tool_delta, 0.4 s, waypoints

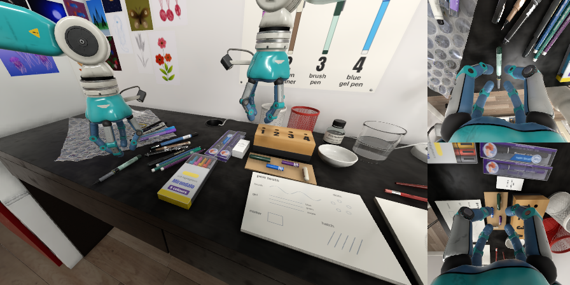R 109 121 342, 0 100 1, 92 0 39, 34, tips 0 -24 123, 24 0 123, 0 24 123, -24 0 123. L -225 197 319, 0 100 -1, 96 1 29, 30, tips 0 22 123, 22 0 123, 0 -22 123, -22 0 123. Camera 252, 0 50 87, 100 0 0

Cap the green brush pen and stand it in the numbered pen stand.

R499501575499500501499t500500500i499500500m500499500r501500500 L500499505500500500501t500500500i501500500m500500500r499500500
